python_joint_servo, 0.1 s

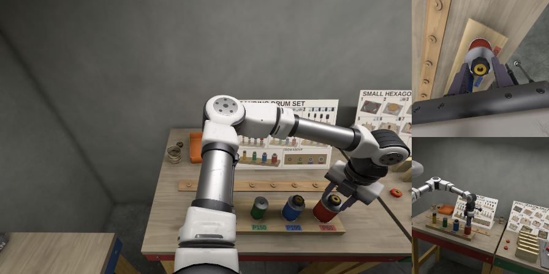R joints 1 103 94 105 79 83 -51, 539 -393 129, 0 1 -100, -79 -61 0, 42. Torso joints 674. Base. Head 0 41. Camera 254 0 634, 75 0 -66, 0 -100 0
arm.servo_j([0.010, 1.790, 1.645, 1.825, 1.375, 1.451, -0.898])
arm.gripper.move(0.042)
torso.move(0.674)
base.move(0.000, 0.000, 0.000)
head.move(-0.001, 0.720)

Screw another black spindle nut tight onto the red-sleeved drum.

arm.servo_j([0.013, 1.823, 1.671, 1.824, 1.345, 1.418, -1.378])
head.move(-0.002, 0.720)
